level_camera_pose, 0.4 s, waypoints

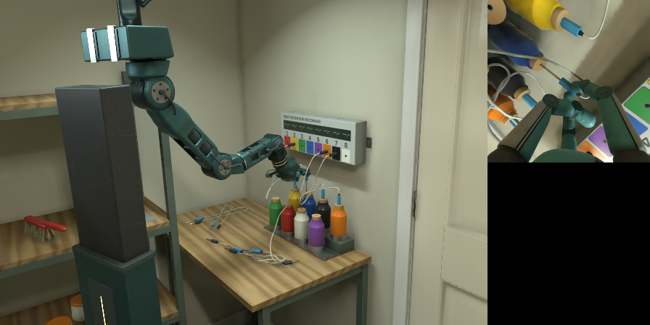R 226 486 1636, 68 45 58, 35 -89 29, 19, tips 0 29 106, 11 6 152, -10 6 152. Base. Camera 755, -1 25 97, 100 5 0
R557621659568545558535411529019t500500500i500500500m500500500 B500500500

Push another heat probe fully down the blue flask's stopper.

R558623659568545558534410529015t500500501i482489489m519489488 B500500499
